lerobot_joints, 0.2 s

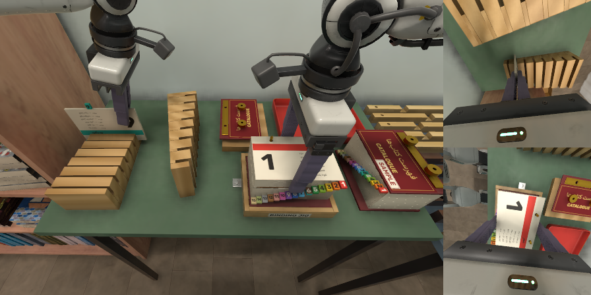R joints 117 37 -108 115 -71 80 -16, 390 -135 91, 0 0 -100, 100 -2 0, 103. L joints 112 30 -111 86 100 -94 -38, 513 227 92, 0 26 -97, -100 -1 -1, 5. Torso joints 256. Base. Head 0 50. Camera 148 0 420, 64 0 -77, 0 -100 0
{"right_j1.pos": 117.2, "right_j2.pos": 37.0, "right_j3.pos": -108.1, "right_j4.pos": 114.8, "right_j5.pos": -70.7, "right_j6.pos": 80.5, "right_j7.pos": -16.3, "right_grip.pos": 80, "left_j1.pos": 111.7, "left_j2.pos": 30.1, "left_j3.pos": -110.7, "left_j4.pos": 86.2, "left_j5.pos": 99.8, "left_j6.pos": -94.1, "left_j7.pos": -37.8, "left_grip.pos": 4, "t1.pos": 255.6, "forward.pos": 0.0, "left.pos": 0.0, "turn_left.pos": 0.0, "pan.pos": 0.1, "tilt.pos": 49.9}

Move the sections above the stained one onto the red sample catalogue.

{"right_j1.pos": 118.8, "right_j2.pos": 37.1, "right_j3.pos": -106.5, "right_j4.pos": 113.9, "right_j5.pos": -68.5, "right_j6.pos": 82.7, "right_j7.pos": -16.9, "right_grip.pos": 77, "left_j1.pos": 113.0, "left_j2.pos": 30.0, "left_j3.pos": -109.6, "left_j4.pos": 85.4, "left_j5.pos": 100.7, "left_j6.pos": -96.1, "left_j7.pos": -38.6, "left_grip.pos": 4, "t1.pos": 255.7, "forward.pos": -0.1, "left.pos": 0.0, "turn_left.pos": 0.0, "pan.pos": 0.0, "tilt.pos": 49.9}
